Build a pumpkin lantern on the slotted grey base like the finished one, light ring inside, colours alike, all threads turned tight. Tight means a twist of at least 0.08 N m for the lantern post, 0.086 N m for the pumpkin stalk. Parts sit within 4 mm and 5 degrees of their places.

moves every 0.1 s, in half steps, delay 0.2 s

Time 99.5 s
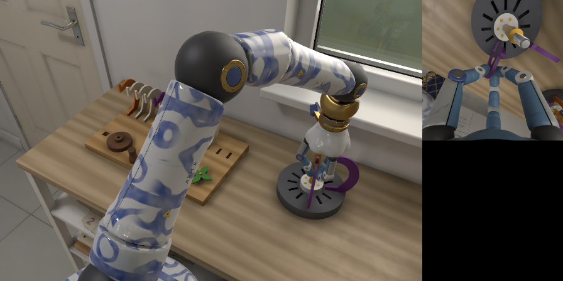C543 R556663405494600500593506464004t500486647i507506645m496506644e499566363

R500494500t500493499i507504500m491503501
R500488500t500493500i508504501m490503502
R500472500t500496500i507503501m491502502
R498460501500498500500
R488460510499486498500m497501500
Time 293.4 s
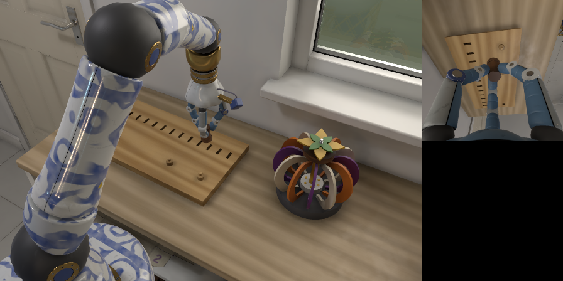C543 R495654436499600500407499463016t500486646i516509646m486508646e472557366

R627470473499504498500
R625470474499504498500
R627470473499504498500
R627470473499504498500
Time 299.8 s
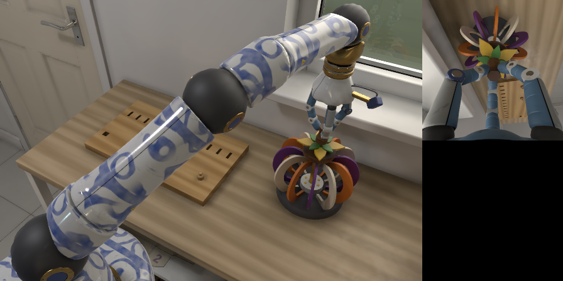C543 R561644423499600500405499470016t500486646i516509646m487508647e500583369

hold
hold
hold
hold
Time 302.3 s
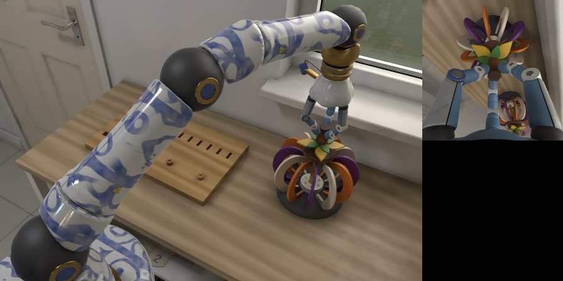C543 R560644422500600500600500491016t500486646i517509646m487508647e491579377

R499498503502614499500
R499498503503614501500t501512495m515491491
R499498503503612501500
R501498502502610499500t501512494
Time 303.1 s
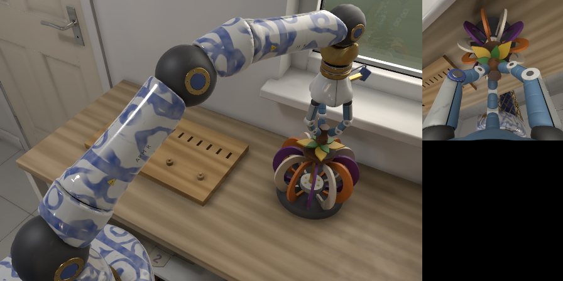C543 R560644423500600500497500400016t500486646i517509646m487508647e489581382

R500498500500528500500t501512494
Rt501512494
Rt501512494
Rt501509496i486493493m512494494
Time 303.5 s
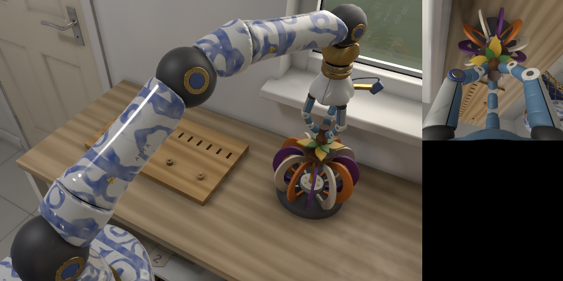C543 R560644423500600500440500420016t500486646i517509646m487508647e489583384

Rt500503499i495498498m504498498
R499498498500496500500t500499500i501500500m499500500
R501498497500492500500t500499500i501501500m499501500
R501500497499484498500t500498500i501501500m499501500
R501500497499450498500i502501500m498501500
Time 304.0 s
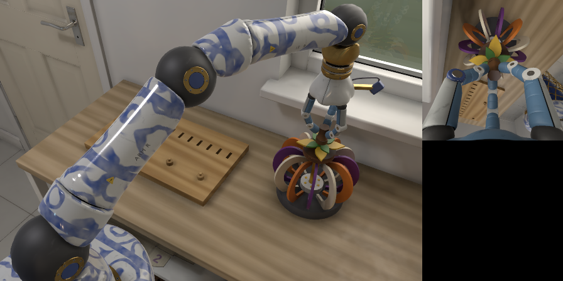C543 R560644423500600500442500419020t500484647i518510647m485508647e489582384

R500500496498412501500t500493499i504502499m495503499
R501500497498392501500i503502500
R500500500497388499500i501501500m497502500
R498500501497390499500i499500500
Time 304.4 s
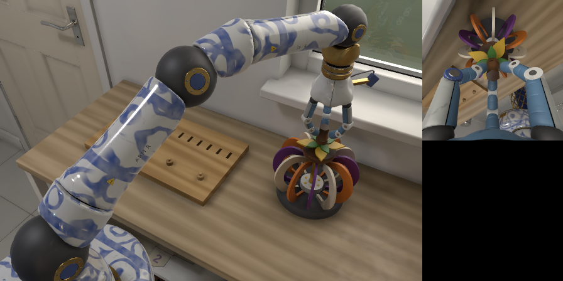C543 R560644422500600500472500404025t500481647i520511646m483510647e489581383

R500500500498388501500i499499500
R500498500498390501500
R499498498500390500500
R499500498500390500500
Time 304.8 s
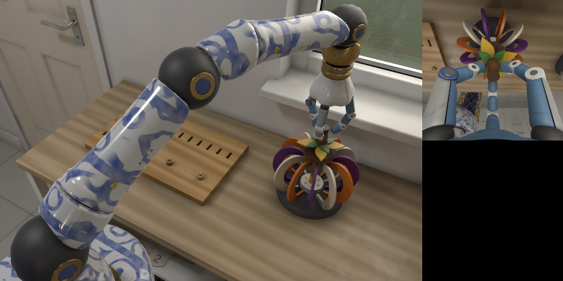C543 R560644422500600500558500419031t500477646i521512646m480512647e490581380

R501500497497390499500
R500500500497390499500
R498500501498388501500
R500500500498388501500
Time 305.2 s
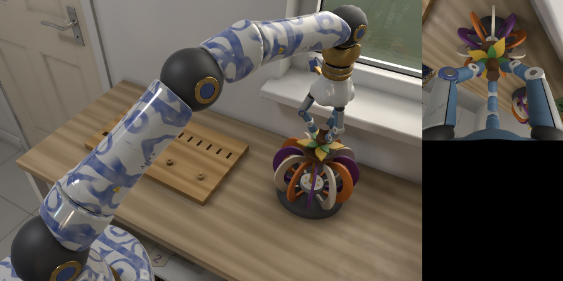C543 R560644422500600500597500474031t500477646i520511646m480512647e492580378

R502500499497388499500
R500500500497388499500
R499500498498390501500
R501500497498390501500
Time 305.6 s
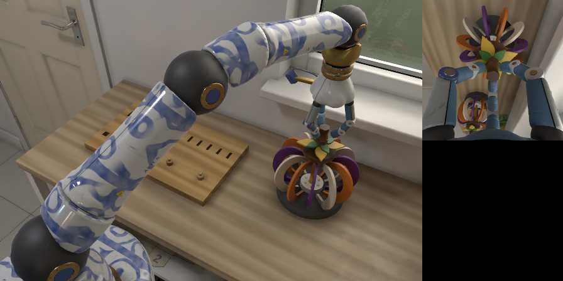C543 R560644422500600500585500553031t500477646i520511646m480512647e493580375

R502500499498388501500
R500500500497390499500
R498500501497390499500
R498500501500390500500
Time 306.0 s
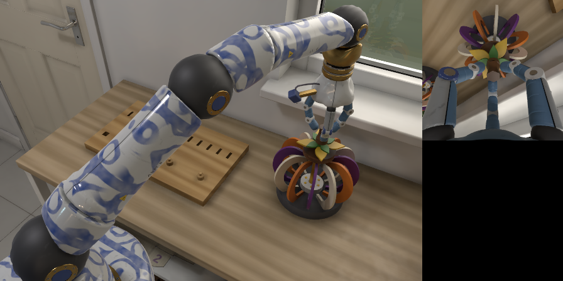C543 R560644422500600500512500599031t500477646i520511646m480512647e495580373

R500500500498388501500
R502500499497388499500
R501500502497388499500
R500500500500388500500
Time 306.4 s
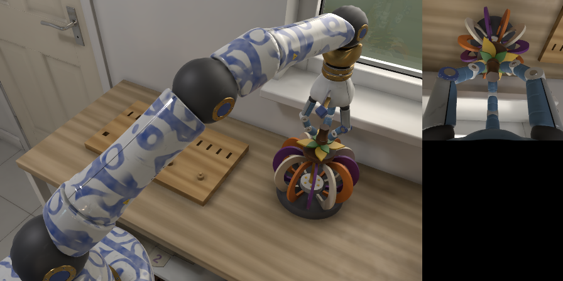C543 R560644422500600500446500584031t500477646i520511646m480512647e497580371

R500500500498388501500
R500498500498388501500
R498500501499396498500
R500500500500434500500
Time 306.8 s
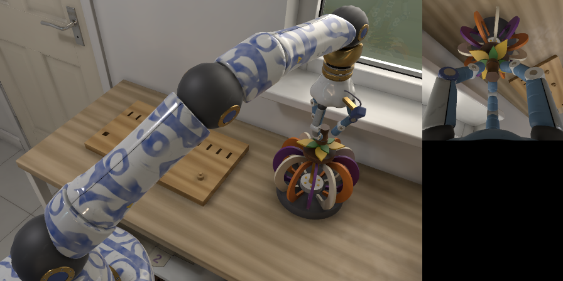C543 R560644422500600500402500519031t500477646i520511646m480512647e498581369

R500498500500474500500
hold
hold
R499500498500502500500t500502501i498499501m503498500
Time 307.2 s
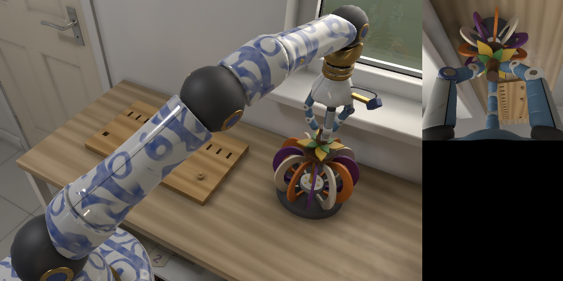C543 R560644422500600500405500469031t500477646i520511646m480512647e499582368

R499500498500504500500t500504501i496498501m505497500
R500500500500506500500t500505500i496498500
R500500500500516500500t500506500i494497500m505497500
R500500500500552500500t500506500i494497500m505497500
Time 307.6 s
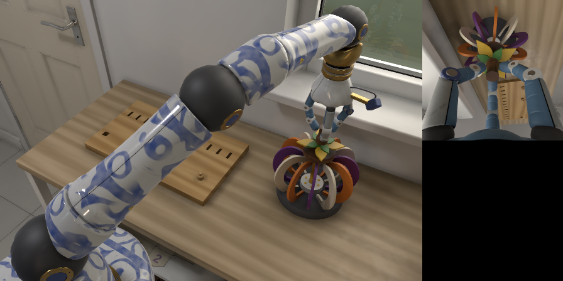C543 R560644422500600500404500471025t500479647i518510647m483510647e499581368

R500500500502588499500t500501500m503498500
R500500500502608499500t500505497i494497496m506496496
R500500500503612501500t500510494i488493492m512492492
R500498500503610501500t500514493i483491489m517490489
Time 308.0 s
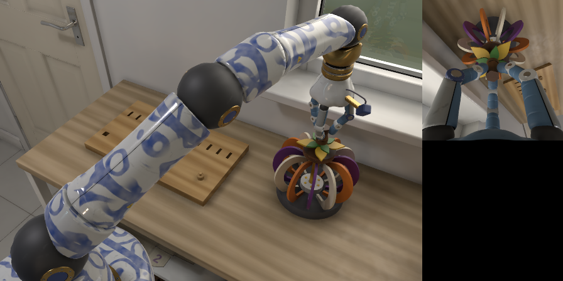C543 R560644422500600500401500515019t500482648i515508648m485509648e498581369

R499498498501610502500m516490490
R499496498500612500500m515490491
R499496498502612499500
R497496499502610499500
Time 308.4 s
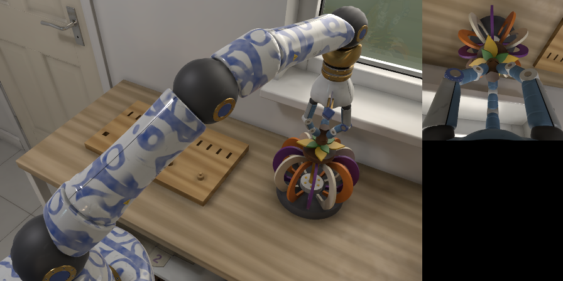C543 R560644422500600500442500581016t500484646i514508646m487508646e497580371

R499496498503610501500
R499496498503612501500
R499496498503612501500
R497496499503610501500
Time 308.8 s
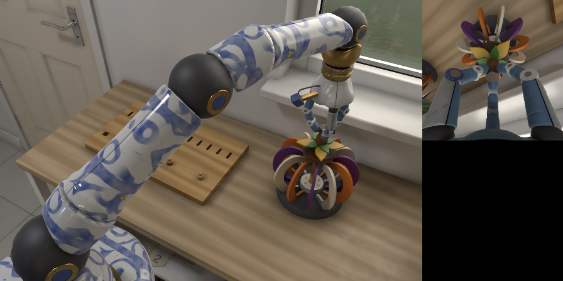C543 R560645422500600500518500598016t500484646i514508646m487509646e495580373

R497496499502612499500
R498496501502612499500
R498496501503612501500
R498496501503610501500m515489490
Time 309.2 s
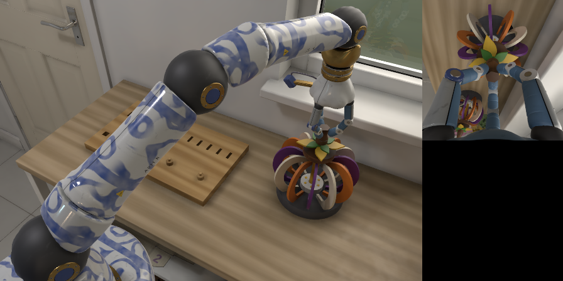C543 R560645422500600500583500556016t500484646i514508646m486509646e493579375

R497496499503610501500
R498496501502612499500
R500496500502612499500
R500496500502612499500
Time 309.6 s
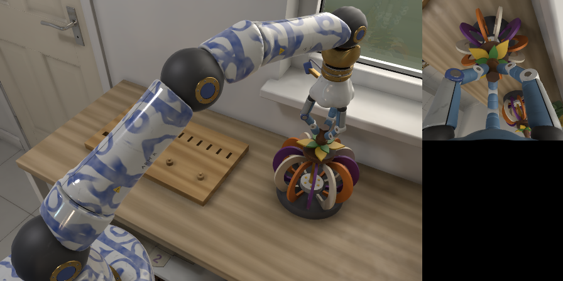C543 R560645422500600500598500480016t500484646i514508646m486509646e492580378

R500496500503612501500
R500494500503612501500
R498494501502610499500
R498496501502612499500
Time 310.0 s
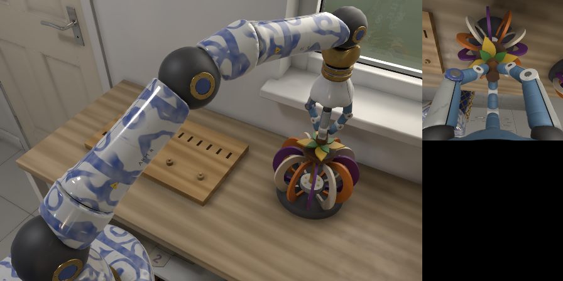C543 R560645422499600500553500415016t500484646i514508646m486508646e490581380

R500496500502612499500
R500494500502612499500
R500494500502604499500
R500494500502568499500
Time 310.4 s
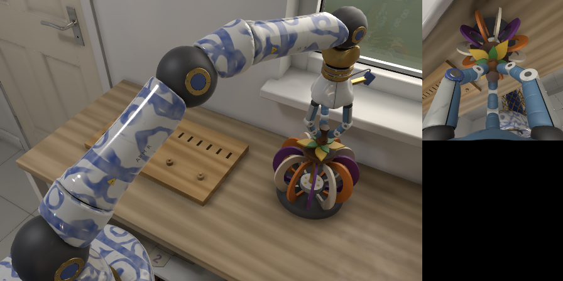C543 R560645422500600500486500401016t500484646i514508646m487509646e489582382

hold
R499494498500504500500t500512494m515488490
hold
Rt500509496i488493493m511491493
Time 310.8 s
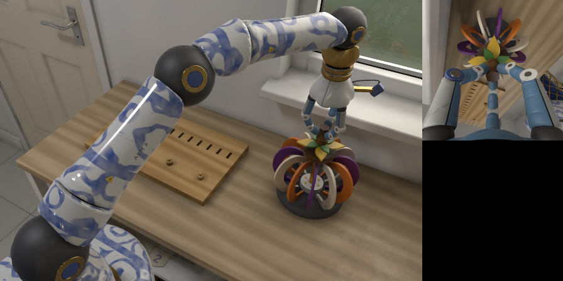C543 R560645422500600500440500420016t500484646i514508646m486508646e488582384

Rt500503499i496498498m504497498
R500494500500498500500t500499500i501500500m500501500
R500496500500494500500i501501500m499501500
R499498498500484500500t500499500i501501500m499501500
R499500498499448498500t500498499i502501499m499501499
R499500498497412499500t500495499i504502499m496502499
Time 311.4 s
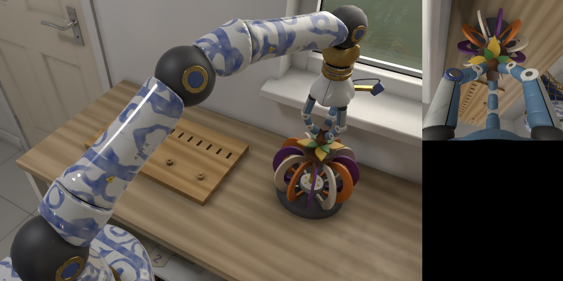C543 R560644422500600500441500419020t500482647i516509647m485510647e488582384

R498500501497392499500t500495500m496502500
R500500500498388501500t500497500
R500500500498388501500t500499501i501500501
R499500498498388501500m499500500
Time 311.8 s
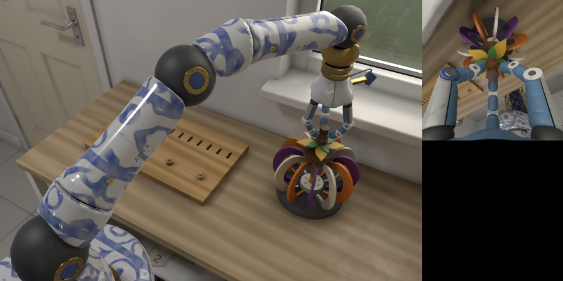C543 R560644422500600500491500400028t500478646i519511646m482511646e489581382

R498500501497388499500
R500500500497390499500
R500500500498390501500
R500500500498390501500
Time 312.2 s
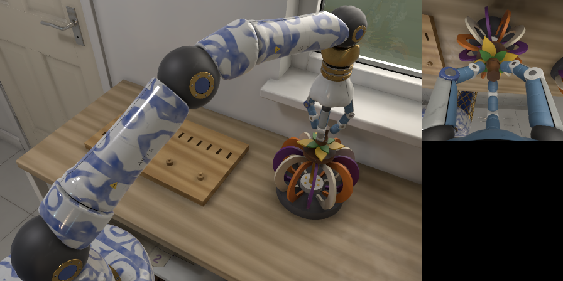C543 R560644422500600500566500424030t500477647i520512647m480512647e490580380

R499498498500388500500
R499498498498388501500
R502500499497390499500
R500502500497390499500
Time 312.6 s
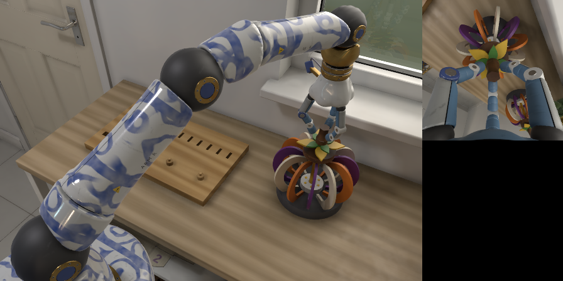C543 R560644422500600500599500484030t500477647i520511647m480512646e492579377

R500500500498390501500
R500498500498388501500
R502500499498390501500
R500500500497390499500
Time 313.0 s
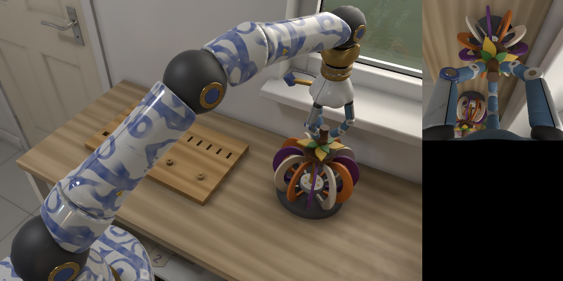C543 R560644422500600500573500568030t500477647i520511647m480512646e493579375

R500500500499388498500
R500500500498388501500
R500500500498390501500
R500500500497390499500
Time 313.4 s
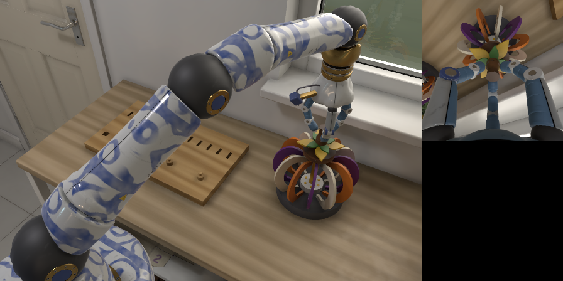C543 R560644422500600500503500600030t500477647i520511647m480512646e495579373

R500500500499388498500
R500500500498388501500
R500500500498390501500
R498500501497388499500
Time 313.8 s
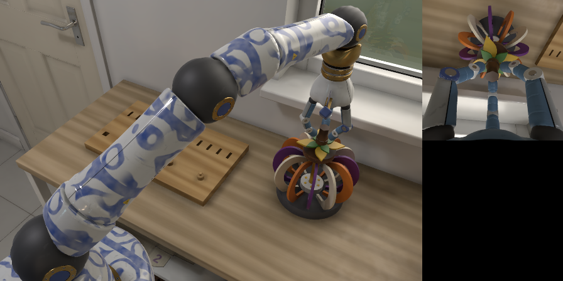C543 R560644422500600500430500571030t500477647i520511647m480512646e497580371

R498498501499390498500
R500500500500396500500
R500500500500432500500
R500500500
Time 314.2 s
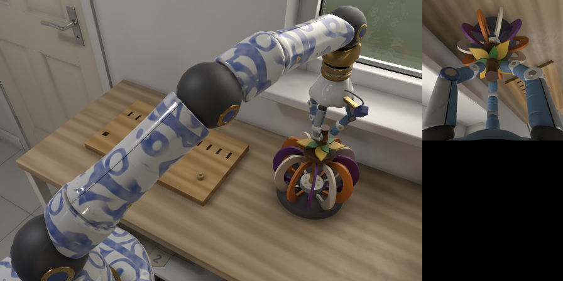C543 R560644422500600500400500500030t500477647i520511647m480512646e498581369

hold
R500500500500500500500
hold
hold
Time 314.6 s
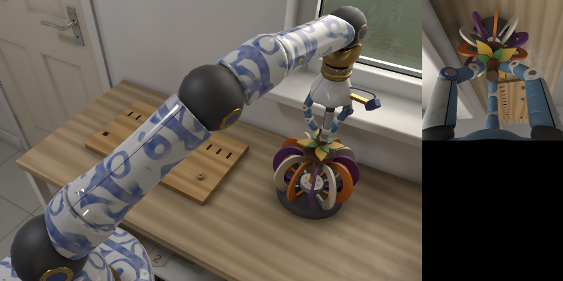C543 R560644422500600500404500470030t500477647i520511647m480512646e499581368

R500498500500502500500t500504500i497498500m502499500
R500500500500504500500t500506500i495497500m504497500
R500500500500506500500t500506500i495497500
R500500500500516500500t500506500i495497500m504497500
R500498500500552500500t500501499i494497499m504498500
R500498500500588500500t500500499i499500499m504498500
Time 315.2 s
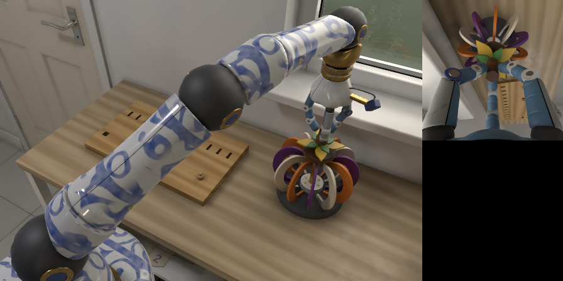C543 R560644422500600500404500473022t500482647i516509647m483510647e499581368

R500500500503608501500t500504498i496498498m501499499
R500500500503610501500t500509497i491495495m507496496
R501498497503612501500t500514495i484492492m512492493
R499498498500610500500t500515493i481490489m516490490
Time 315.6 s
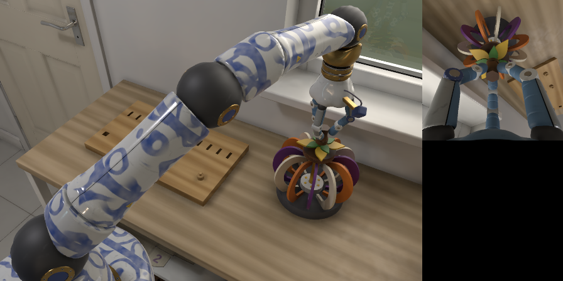C543 R560644422500600500403500525019t500482647i516508647m485509647e498581369

R497498499500610500500m516489490
R500498500502612499500i483490490
R500498500503612501500
R500498500503612501500
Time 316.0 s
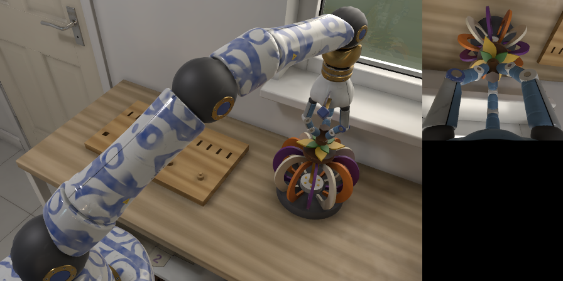C543 R560645422500600500451500587016t500485647i514508647m486509646e496580372

R500498500503610501500
R498498501502610499500
R498498501502612499500
R500496500503612501500
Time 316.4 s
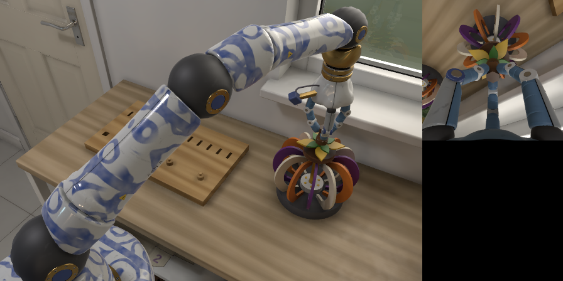C543 R560645422500600500528500596016t500485647i514508647m486509646e495580374

R500496500503610501500
R500498500502610499500
R500496500502610499500
R499496498503612501500
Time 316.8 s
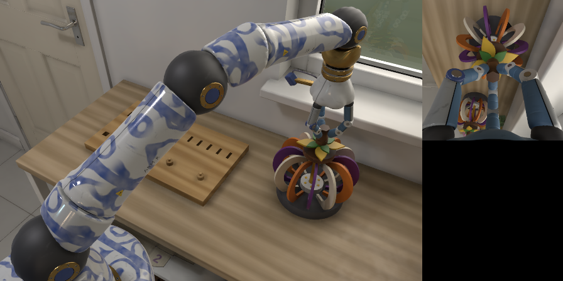C543 R560645422500600500588500547016t500485647i514508647m486509646e493580376

R500496500503612501500
R500496500502612499500
R500496500502612499500
R499496498502612499500
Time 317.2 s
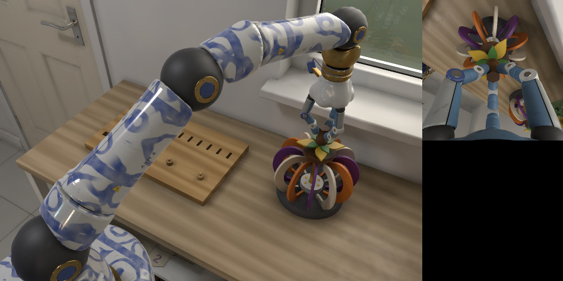C543 R560645422500600500598500479016t500485647i514508647m486509646e491580378

R499496498502612499500
R500496500502612499500
R500496500503612501500
R499496498503610501500
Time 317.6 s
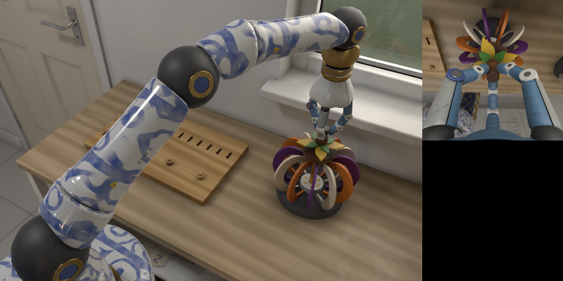C543 R560645422500600500545500410016t500485647i514508647m486509646e490581381

R499496498502612499500
R499496498500604500500
R499496498500568500500
hold
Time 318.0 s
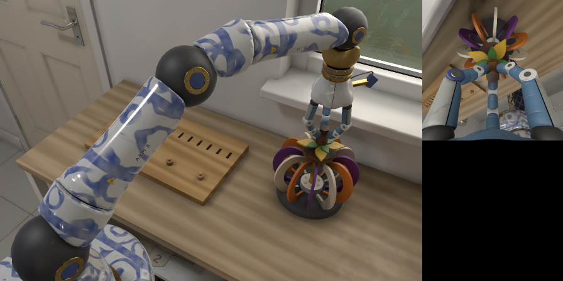C543 R560645422500600500467500406016t500485647i514508647m486509646e489582383

R499496498500504500500t500513494m516488490
hold
Rt500510496i487493493m512491493
Rt500504499i495498498m504497498
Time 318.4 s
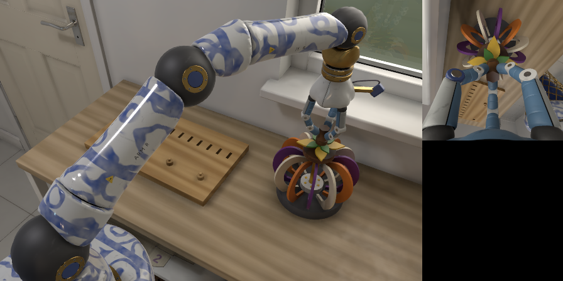C543 R560645422500600500440500420016t500484647i514508647m486508646e488582384

R500496500500496500500t500500499i501500500m500501500
R500496500500492500500t500499500i501501500m499501500
R498498501500484500500t500498499i501501499m499501499
R498498501500450500500i502501499m499501499
R500500500497412499500t500495500i505503500m496502500
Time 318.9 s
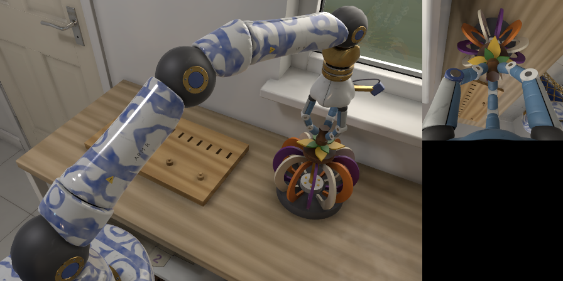C543 R560645422500600500443500417021t500482647i516509647m484510647e489582384

R500500500497392499500t500495500i505502500
R500500500497388499500i503502500
R499500498500388500500
R499500498498390501500i499500500
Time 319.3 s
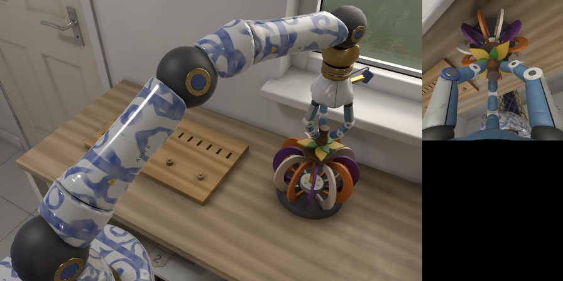C543 R560645422500600500491500400028t500478647i520511647m481511646e489582383

R500500500498390501500
R500500500497390499500
R500500500500388500500
R499498498498388501500
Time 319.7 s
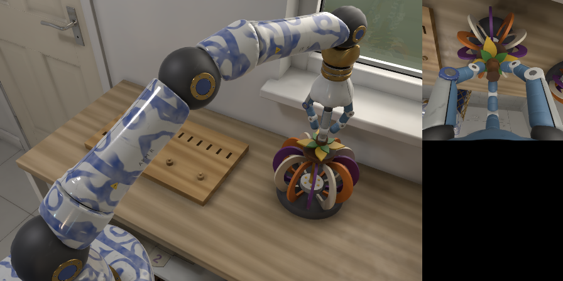C543 R560645422500600500572500431031t500477647i520512647m480512647e491581380

R500498500498388501500
R500500500497388499500
R499500498497390499500
R499500498498390501500
